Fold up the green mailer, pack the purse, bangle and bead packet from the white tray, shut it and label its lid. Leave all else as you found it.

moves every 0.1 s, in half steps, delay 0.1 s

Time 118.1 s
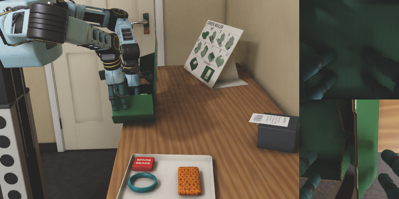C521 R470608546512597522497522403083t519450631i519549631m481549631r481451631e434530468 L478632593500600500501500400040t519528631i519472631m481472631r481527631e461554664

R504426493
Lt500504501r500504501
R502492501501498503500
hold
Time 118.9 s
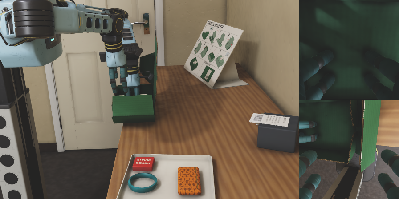C521 R471593544506596528503528404080t519452631i519548631m481548631r481452631e428527464 L478632593500600500501500400040t518528631i519472631m481472631r481530631e461554664

R501528429544498501500t500512500i500488500m500488500r500512500 Lr500500501
R502534428547496500500t500502500i500498500m500498500r500502500 Li500500501r500499501
R502542441545496500500t500511499i500484498m500484498r500516498 Lt500504501
R502548454540496500500t500504500i500495500m500495500r500505500 Lr500499501
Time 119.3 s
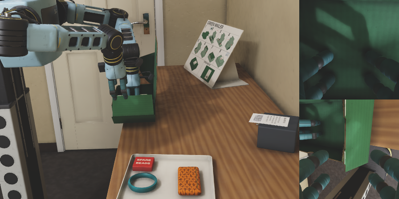C521 R471597534505586550504550414053t519466631i519535631m481535631r481465631e412536456 L478632593500600500501500400041t518528631i519472631m481472631r481530631e461554664

R503554466534498499500i500496500m500496500 Lr500499501
R505556476530498497500i500502501m500502501 Lr500498501
R504554491527498495500r500499500
R506550505523498493500i500501500m500501500
